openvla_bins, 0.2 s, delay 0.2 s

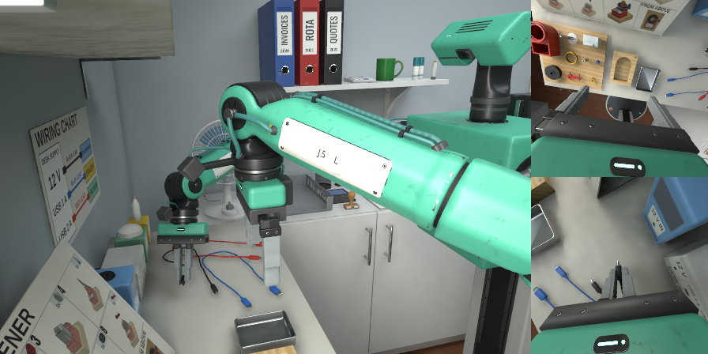R -191 228 857, 1 100 -10, -100 2 7, 10. L -6 112 537, 3 95 30, -23 -28 93, 110. Base. Camera 523, -3 -96 -29

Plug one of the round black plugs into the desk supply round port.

131 127 133 129 177 143 0 128 128 128 128 128 128 255 128 128 128
